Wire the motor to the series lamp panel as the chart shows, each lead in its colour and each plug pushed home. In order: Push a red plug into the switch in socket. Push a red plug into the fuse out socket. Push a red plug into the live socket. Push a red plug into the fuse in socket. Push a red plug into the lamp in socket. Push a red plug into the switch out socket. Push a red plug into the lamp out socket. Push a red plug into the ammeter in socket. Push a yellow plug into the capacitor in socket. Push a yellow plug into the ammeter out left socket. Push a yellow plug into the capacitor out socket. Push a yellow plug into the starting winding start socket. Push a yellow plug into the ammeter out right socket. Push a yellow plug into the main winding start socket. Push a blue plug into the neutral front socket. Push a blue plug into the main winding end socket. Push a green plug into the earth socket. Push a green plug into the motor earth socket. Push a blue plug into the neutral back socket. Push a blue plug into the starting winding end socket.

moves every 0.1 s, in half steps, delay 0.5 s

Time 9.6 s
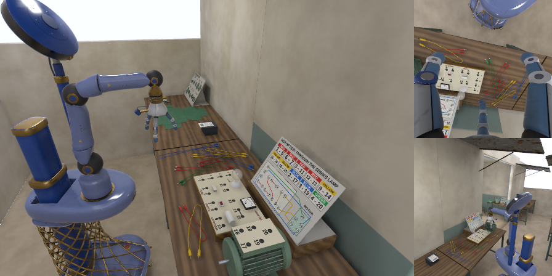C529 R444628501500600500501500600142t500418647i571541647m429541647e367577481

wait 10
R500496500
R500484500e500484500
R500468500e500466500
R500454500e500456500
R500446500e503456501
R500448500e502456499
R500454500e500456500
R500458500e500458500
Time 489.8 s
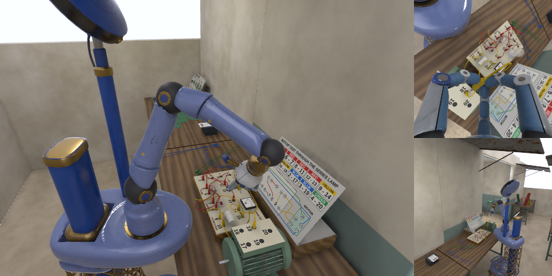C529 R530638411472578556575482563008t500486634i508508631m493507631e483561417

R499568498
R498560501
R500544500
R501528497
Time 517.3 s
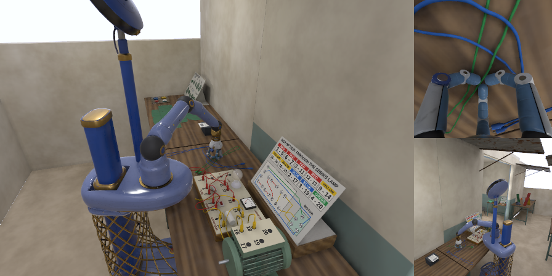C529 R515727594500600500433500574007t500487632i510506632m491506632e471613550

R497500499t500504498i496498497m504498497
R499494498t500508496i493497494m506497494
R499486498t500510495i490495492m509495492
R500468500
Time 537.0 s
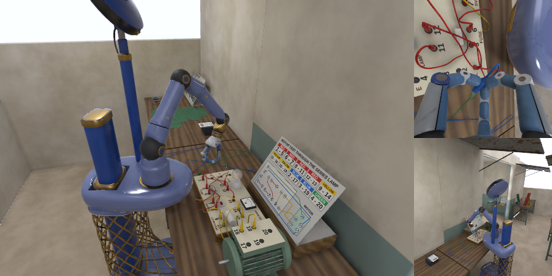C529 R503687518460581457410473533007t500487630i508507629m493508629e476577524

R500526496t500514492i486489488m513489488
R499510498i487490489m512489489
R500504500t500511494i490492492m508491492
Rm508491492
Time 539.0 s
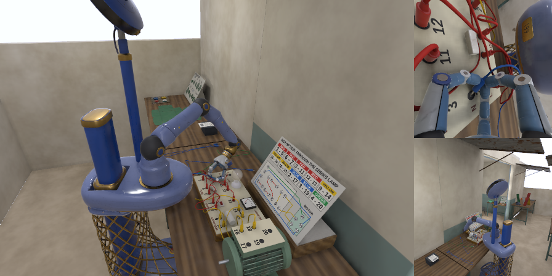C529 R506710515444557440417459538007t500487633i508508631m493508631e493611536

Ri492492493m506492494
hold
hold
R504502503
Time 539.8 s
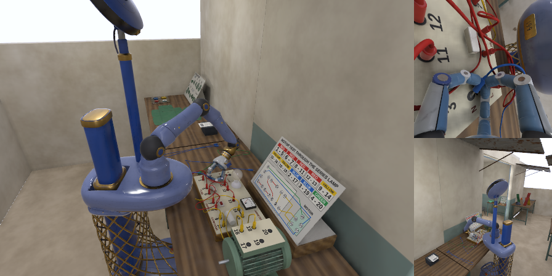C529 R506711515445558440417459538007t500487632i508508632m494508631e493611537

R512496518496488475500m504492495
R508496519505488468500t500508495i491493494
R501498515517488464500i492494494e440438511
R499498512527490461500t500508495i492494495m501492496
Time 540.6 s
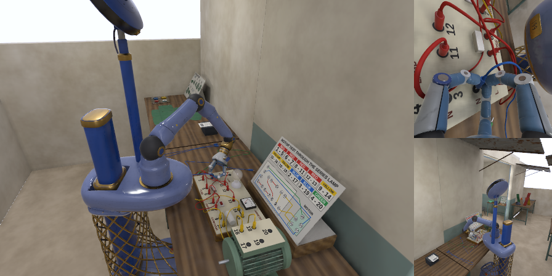C529 R509709518466570437406480529008t500486633i510507632m497509631e482602540

R496500500546498480500
R496500502547498486500
R497500504545500492500t500507496m501497499
R498502505536500495500i494494495
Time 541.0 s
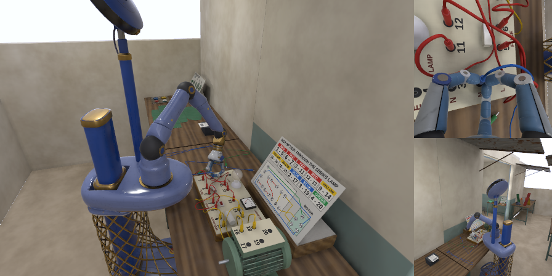C529 R509709520488589456403498522007t500486634i510507632m496509630e473586535

R499502507526500498500m500499500
R499504507515500499500t500506496
Ri494494496
Rt500506497i495494496
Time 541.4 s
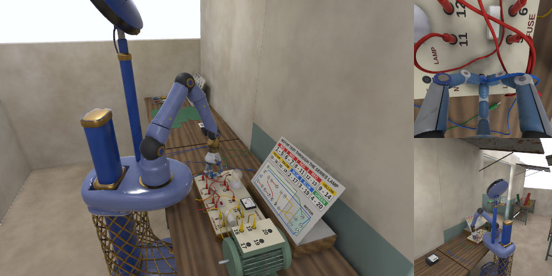C529 R509709521498599484402502521006t500487634i510508633m495504629e475576524

hold
hold
hold
Rt500505497
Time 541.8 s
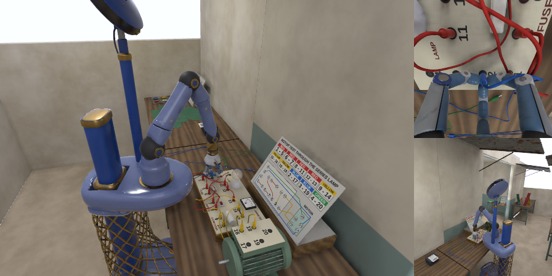C529 R509709522500600499402500521006t500487633i510509633m495504629e482571511

R499502503m499500500
R498502505
R499502507
R500504504
R501506502
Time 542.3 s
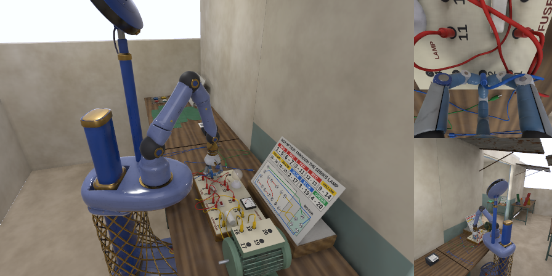C529 R509709523500600500402500521006t500487633i510509633m495504629e482571511

Rm501499500
Rt500506497i494493496
hold
hold
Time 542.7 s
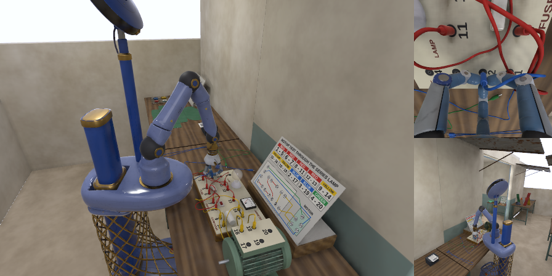C529 R509709523500600500402500521007t500487633i510510633m494504630e482571511

R500502500t500504497i495494496
R501498497t500500498i500496497m496502501
R501496497t500496499i504499499m492505503
R501492497t500495499i506500499m491505502
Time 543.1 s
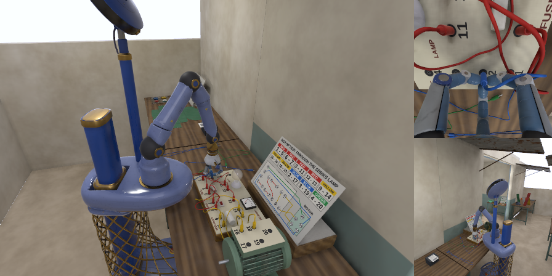C529 R509710523500600500402500521006t500487634i510510634m494504630e482571511

R500488496t500495500i506500500
R502484495t500497500e485490497
R502486495t500499500i504500500
R501490497i503500500
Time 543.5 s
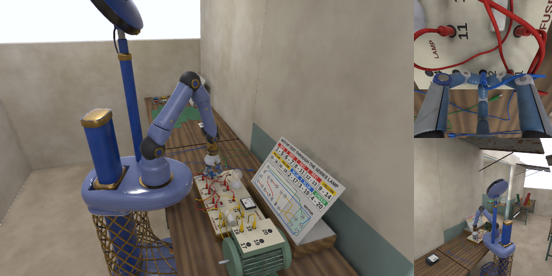C529 R509710523500600500402500521008t500487633i510509633m492504630e482571511

R499494498
hold
Ri501500500
hold
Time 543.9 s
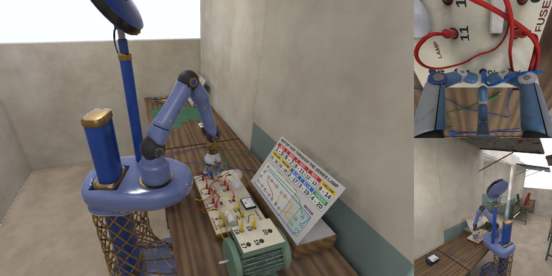C529 R509707522500600500402500522021t500481633i516509633m485509632e479569510

hold
Ri500500501
hold
hold
hold
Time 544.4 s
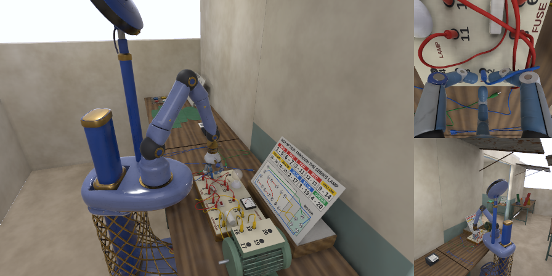C529 R509706522500600500402500522021t500481633i517509632m484509632e479569510

R499500498t500505500i495498500m504498501
R498498496
Rt500505500i495497500m504498500
Rt500504500i495497500m505497500
Rt500504500i495497500m505497500
Rt500505500i495497500m505497500
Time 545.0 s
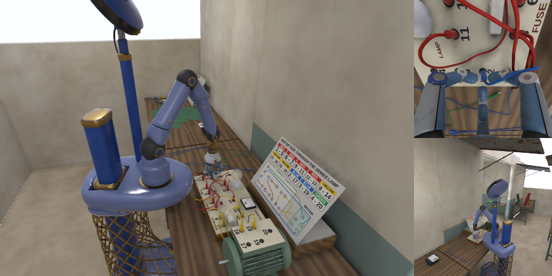C529 R509706522500600500402500522019t500483633i516509633m485508632e479569510

R502502504t500505500i495497500m505497500
R502504508t500500499i499499499m501499499
R501508506t500506496i492495494m508495494
R500512500t500511492i485491487m515492487
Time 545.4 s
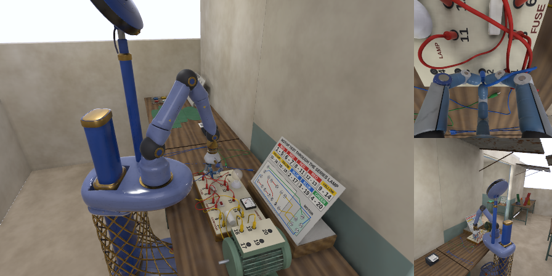C529 R509706522500600500402500522006t500489633i509505633m491505633e479569509

R501516497t500515489i481489483m519489483
R500520500
R500520500
R500522500
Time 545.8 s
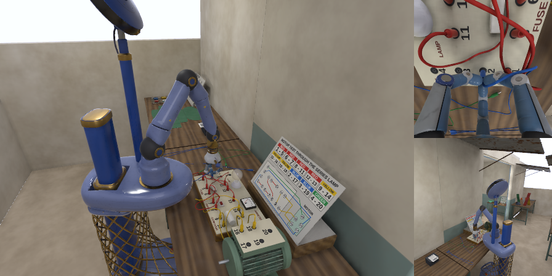C529 R509706523500600500402500521002t500490633i508505633m493504633e479569510

hold
hold
hold
R500510500t500512492i483490486m516490486
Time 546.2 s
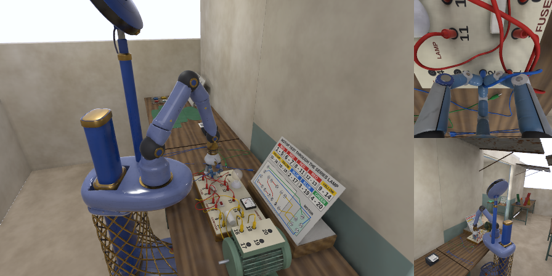C529 R509708522501600500402501522002t500491632i508505633m493504633e481570510

R500500500t500503496i494496493m506497493
R500498500t500492500i506503499m493504499
R500496500t500487501i511506500m488507500
R500494500t500487501i513507501m486508501
R500494500t500494500i511506501m492504501
R500490500i508504501m497501501
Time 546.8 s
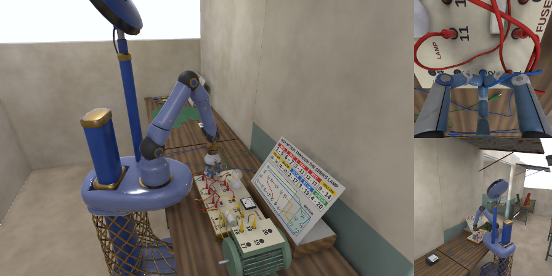C529 R509708522500600500402500522002t500491632i508505633m493504633e480570510

R500482500
R499468498
R500456500
R506444503500504500500i501500501
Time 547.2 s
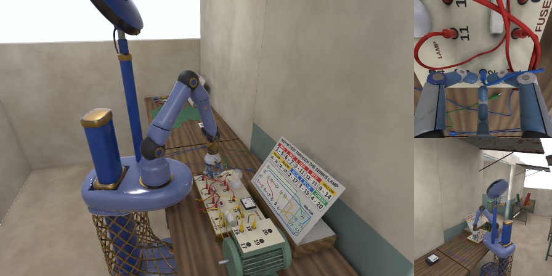C529 R509707522500600500402500522026t500478633i517510632m482511632e480570510

R516436509500508500500i498498500
R533438519498516501500i496498500e469484494
R551450527498526501500e488500511
R571474539500538500500e513518529
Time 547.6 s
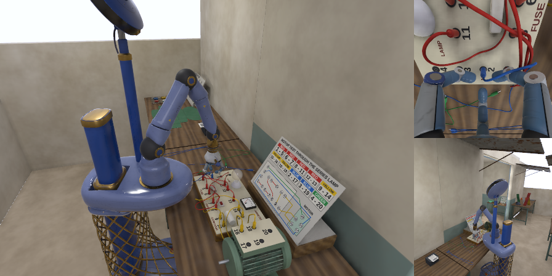C529 R509703522500600500402500522031t500478632i522513633m480511633e477567508

R584498546500546500500e538538546
R591524551500548500500e553556558
R594542552500548500500e561570563
R594552552502550499500e561580558
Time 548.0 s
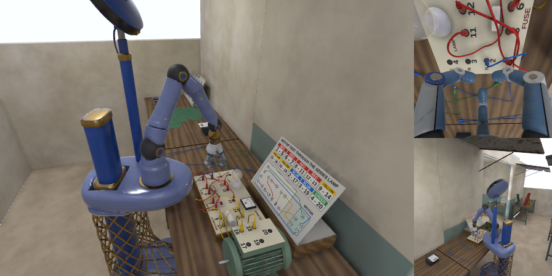C529 R514689525500600500405500530030t500478632i521512633m480511633e469562505

R595554551501550497500
R594552549501550497500
R594552552501550497500
R594554552503550496500
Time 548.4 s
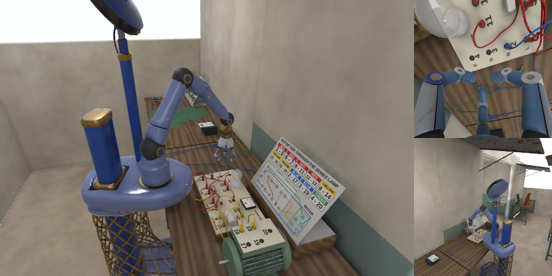C529 R532690535499600499420500560029t500478632i520511633m480511633e479573517

R589554548503548496500
R576552541503540496500
R558544532502530499500
R535532520504520498500
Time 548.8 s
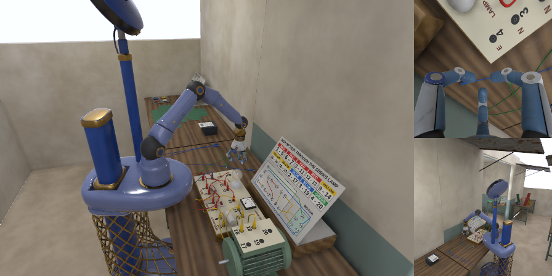C529 R549700545499600499443500582029t500478632i520511633m480511633e489588525

R519520510503510496500
R509510504501504497500
hold
R502502499
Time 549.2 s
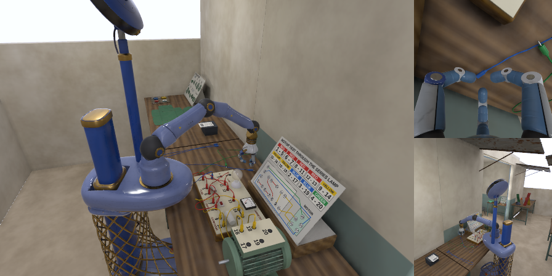C529 R569712556499600499476501597029t500478632i520511633m480511633e503617529

hold
hold
R496510502502502499500
R492522502502504499500
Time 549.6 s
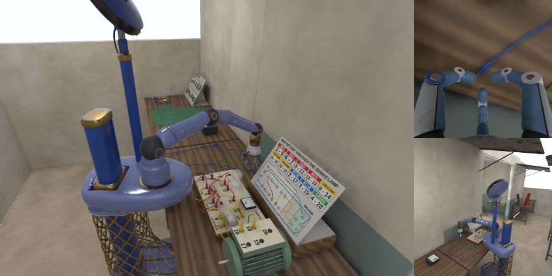C529 R573715558500600499483501599029t500478632i520511633m480511633e505622528

R488536504500508500500
R487542505500508500500
R490540503502506499500e495522512
R494534501502504499500
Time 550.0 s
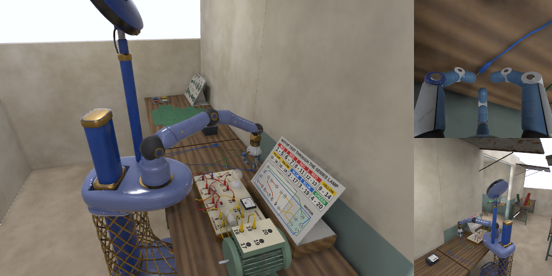C529 R573716558500600500483500599029t500478632i520511633m480511633e504622528

R496524502
R498516501
R499512498
Rm501500500
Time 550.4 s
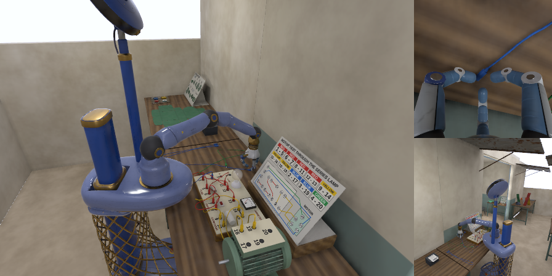C529 R571723559500600500488500599029t500478632i520511633m480511633e504626530

Rt500501500i497498499m504499499
R499510498498500501500t500503498i494497497m506497497
Rt500504499i493496497m507496497
Rm504497498
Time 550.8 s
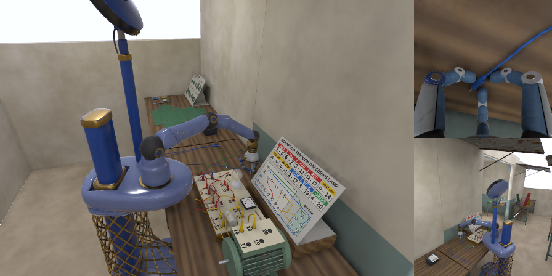C529 R570727560501600501490499599028t500478632i519511632m481510632e504627531

Rt500503500i496498499m504498499
Rt500509496i489493493m511494493
Rt500515492i483490486m517490486
R498502501t500513493i485491487
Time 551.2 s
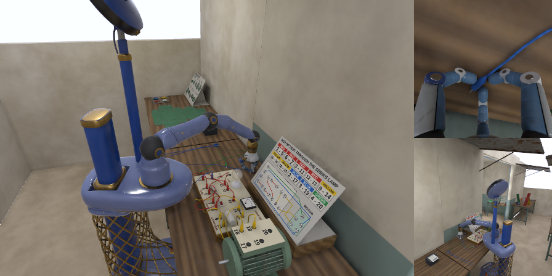C529 R570728559500600500490500599019t500481629i514508629m486508629e504628531

Rt500515493i485489487m514490488
Rt500514494i485489488
Rt500513495i486490489m512490490
Rt500515492i483488485m514488486
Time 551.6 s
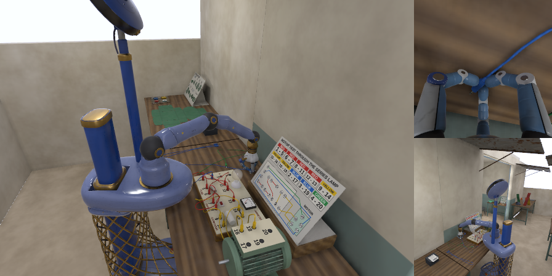C529 R570728559500600500490500599008t500485628i508506627m493506627e504628531

Rt500516492m515488486
Rt500516491m515487485
Ri482487484
R501502502
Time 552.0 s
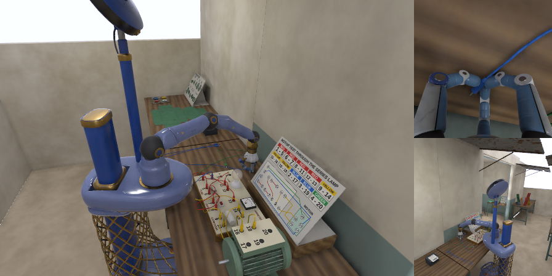C529 R570728559500600500490500599006t500486629i508507628m494507628e504628531

R500498500
R500492500t500516491i483488484m514487485
R500480500t500514492i485488486m513488487
R500456500t500511495i489491491m509490492
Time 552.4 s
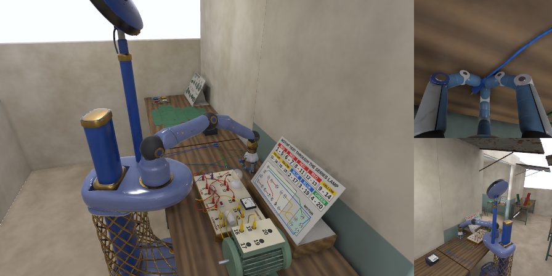C529 R570728559500600500490500599006t500487629i508507629m495507629e504628531

R500438500t500510495i490491492m508491492
R500440500t500510495m507491493
R500454500t500510495i491492493m507492493
R500474500i492492493m506492494
Rt500509495
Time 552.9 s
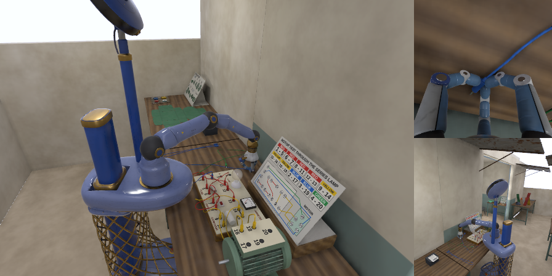C529 R570725559500600500490500599006t500487630i508507630m495507630e503624531

Rt500509495i493493494m505493494
Rt500509496m505493495
R499498498t500508496i494493495m504493495
R497494499
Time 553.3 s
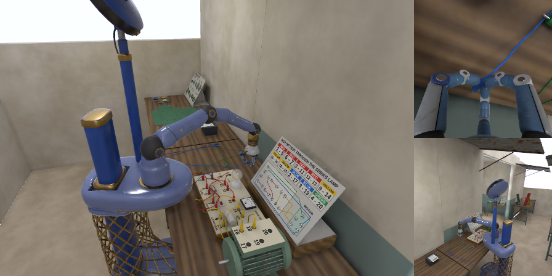C529 R570713559500600500490500599007t500486632i508507631m495507630e502617530

R496488502i494494495m504494496
R493478504500502500500
R488468504500504500500t500507496i495494496m503494496
R482456505500504500500
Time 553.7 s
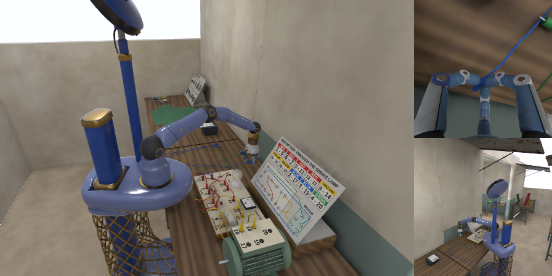C529 R570713559500600500490500599007t500486633i508507631m494508631e502617530

R480448506498506501500
R477438508498506501500
R473428510501506502500e467452506
R470416512501508502500
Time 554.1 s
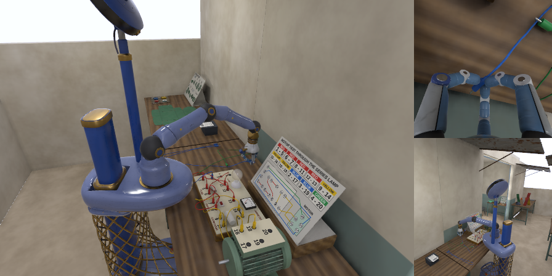C529 R569710560500600500491500600007t500486633i508507631m494508631e500613531

R465408512498510501500t500508495i493493494m505493495
R462398514498510501500t500509495m506493494
R458388515498510501500i492493493
R454380516498512501500
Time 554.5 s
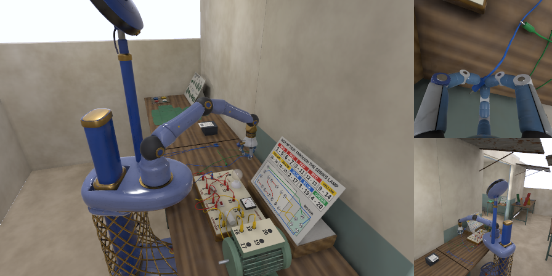C529 R564698561500600500495500600007t500486633i508507632m494508631e494603532

R450374517500514500500e450444488
R450374517502512499500e450448486
R448372517502512499500e451450481
R446372518504512498500e454452477
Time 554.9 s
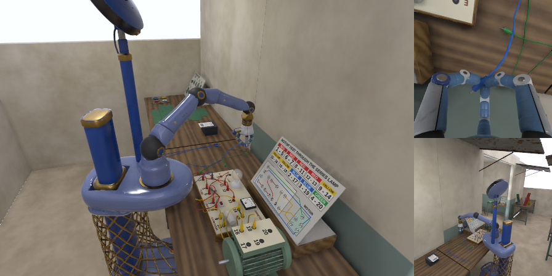C529 R558680564500600501501499600007t500486633i508507631m494508631e487594531

R446372518507514496500e455456474
R444372518509514495500
R443374517511512494500
R443374517512512493500
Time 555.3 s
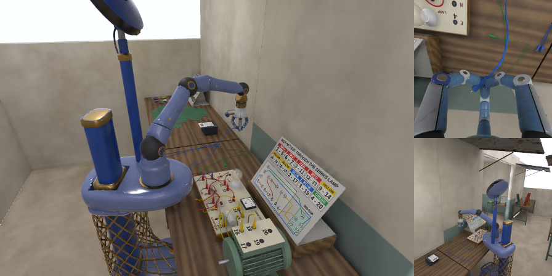C529 R546651568502600502511498599007t500486633i508507631m494508631e473578527

R443376517516512492500
R444382514518512491500
R447384508520512491500
R458394498519512492500
